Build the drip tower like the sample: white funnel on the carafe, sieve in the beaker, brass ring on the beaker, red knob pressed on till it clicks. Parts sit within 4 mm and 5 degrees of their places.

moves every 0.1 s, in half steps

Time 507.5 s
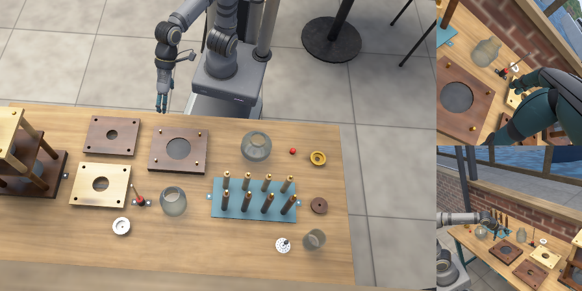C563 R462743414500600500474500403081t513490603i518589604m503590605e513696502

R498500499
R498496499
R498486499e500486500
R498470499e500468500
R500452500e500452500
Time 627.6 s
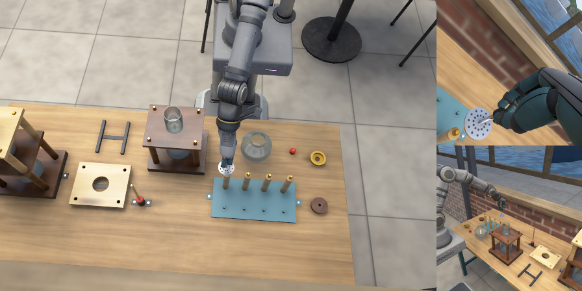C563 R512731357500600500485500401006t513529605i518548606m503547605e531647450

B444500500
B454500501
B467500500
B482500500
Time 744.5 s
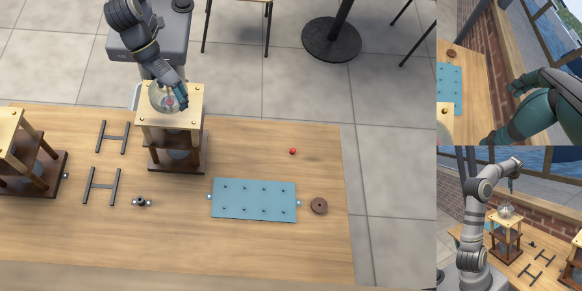C563 R476677372503600496570495428074t513496605i518583605m503583605e441643467

B499534500
B499542500
B499549500
B500555500
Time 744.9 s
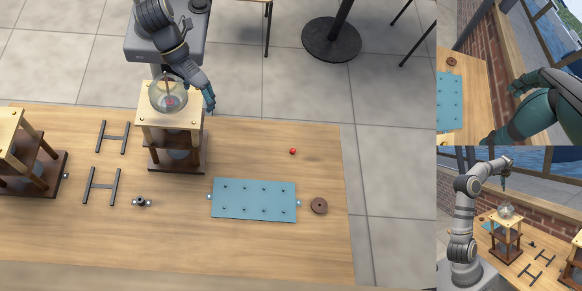C563 R494677371503600496570495428074t513496605i518583605m503583605e457643466

B499561500
B499567500
B499571500
B499574500
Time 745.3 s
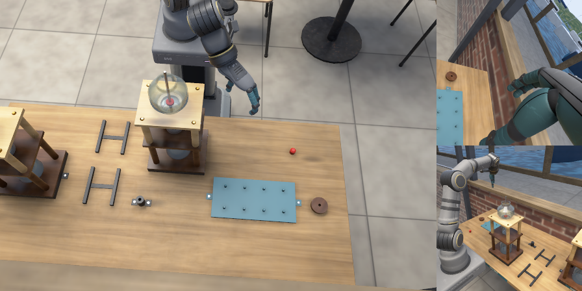C563 R521677370503600496570495428074t513496605i518583605m503583605e483643465

B499575500
B499577500
B499577500
R498500499 B499576500
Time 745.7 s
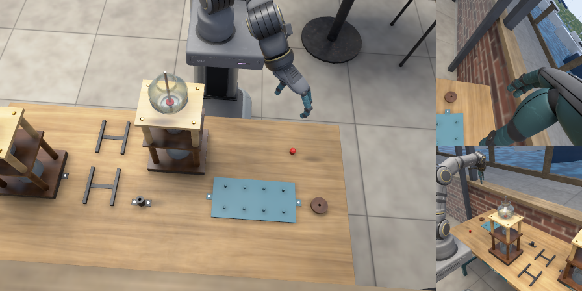C563 R552677368503600496570495428074t513496605i518583605m503583605e514643463

B499573500
B499570500
B499566500
B499561500
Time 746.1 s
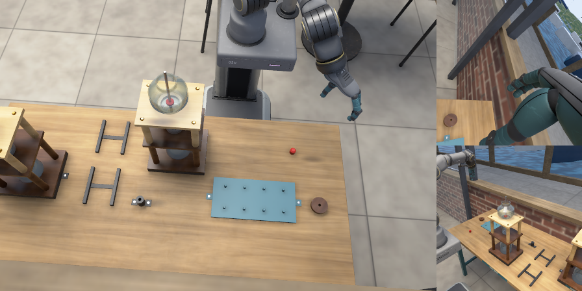C563 R580677367502600496570495428074t513496605i518583605m503583605e542643462

B499555500
B499548500
B499540500
B500532500
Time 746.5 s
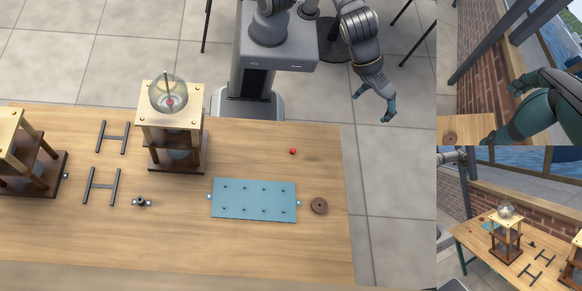C563 R598677366502600496570495428074t513496605i518583605m503583605e562643461

B500524500
B500516500
hold
hold
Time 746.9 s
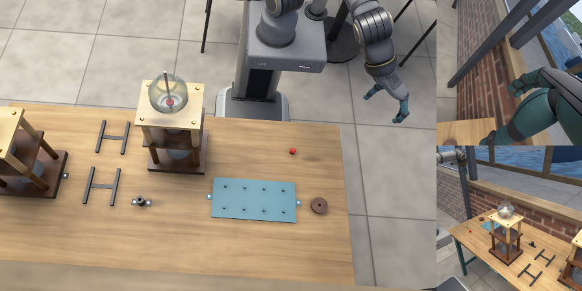C563 R604677366502600496570495428074t513496605i518583605m503583605e569643461

hold
hold
hold
hold
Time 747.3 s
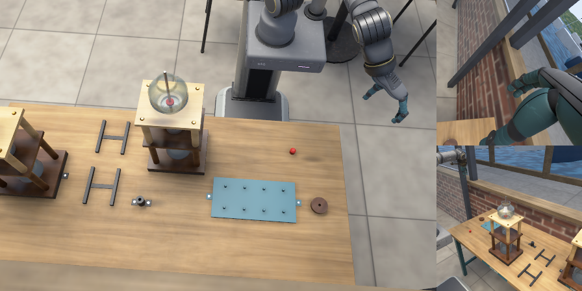C563 R604677366503600496570495428074t513496605i518583605m503583605e569643461

hold
R496532492500506500500
R495566484500512500500
R494604475502518501500
R492622471502520501500
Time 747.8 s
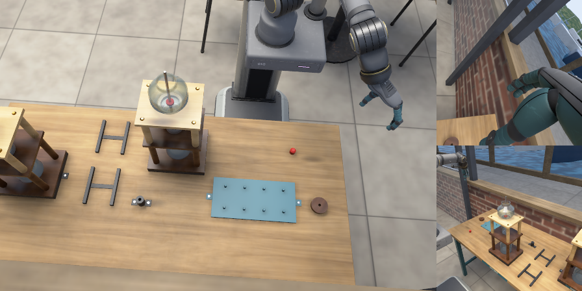C563 R603685364502600496566495425074t513496605i518583605m503583605e569643460

R489632467502522501500
R489634467502522501500
R489636467502524501500
R489636467502524501500
